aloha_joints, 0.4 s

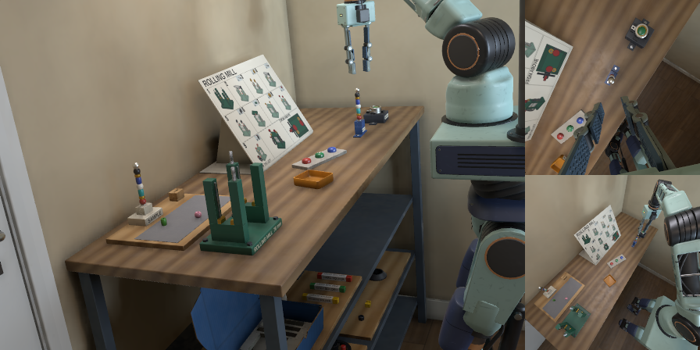R joints 26 47 -45 68 32 77 157, 423 -460 222, 1 -1 -100, -70 -71 0, 35. Torso joints 429. Base. Camera -129 1299 516, 44 -84 -31, -90 -43 -12
[0.449, 0.822, -0.784, 1.180, 0.566, 1.340, 2.734, 0.26, 0.429, 0.000, 0.000, 0.000]

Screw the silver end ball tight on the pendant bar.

[0.395, 0.706, -0.795, 1.310, 0.505, 1.324, 2.607, 0.26, 0.428, 0.000, 0.000, 0.000]
